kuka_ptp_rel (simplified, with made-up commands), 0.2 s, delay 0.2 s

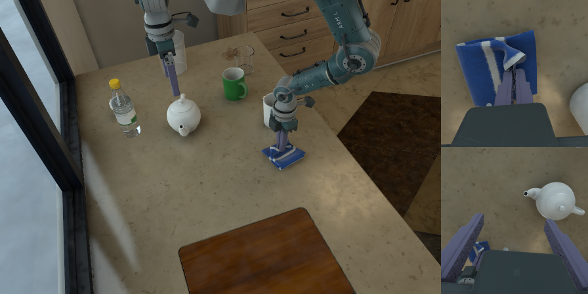R joints 64 5 -83 89 64 -93 81, 295 21 283, 0 0 -100, 0 -100 0, 80. L joints -32 19 -39 88 -8 -50 58, 18 127 22, 1 -5 -100, 19 -98 5, 3. Torso joints 842. Camera 375 841 862, -16 -67 -72, -95 31 -8

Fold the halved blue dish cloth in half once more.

L: GRIP(27.6)
